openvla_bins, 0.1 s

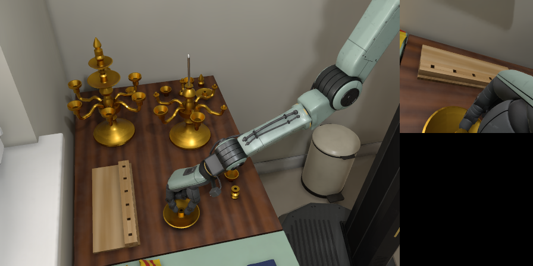R -56 230 1173, -7 82 56, -95 -22 21, 6, tips 18 38 148, 22 74 150, 8 53 76, -13 50 68. Base. Camera 1009, 0 -74 -68

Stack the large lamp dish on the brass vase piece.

128 126 127 128 128 128 0 128 128 128 128 128 128 128 128 128 128 128 128 128 128 128
